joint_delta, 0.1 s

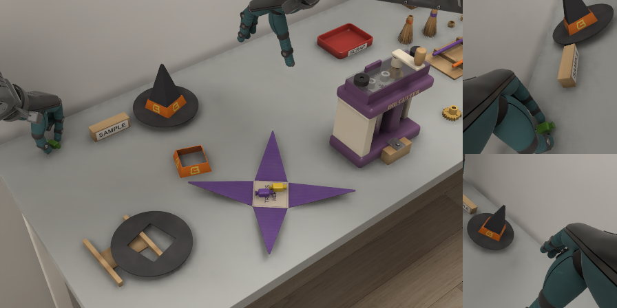R joints -49 16 -18 129 -8 -41 7, 221 -137 171, 1 0 -100, 94 34 1, 96, tips 15 -12 123, 21 106 124, 4 106 125, -13 107 122. L joints 15 55 -78 85 0 -3 44, 318 274 15, 0 -1 -100, -72 70 -1, 12, tips 15 -25 125, 15 -61 126, 7 -44 74, -10 -40 66. Torso joints 702. Base. Camera -629 335 826, 65 -31 -69, -43 -90 0

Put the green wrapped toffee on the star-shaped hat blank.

R499500500501500500500500r500500500 L497498500494499498499492t500494500i501504500m500500500r500499499 B500500500
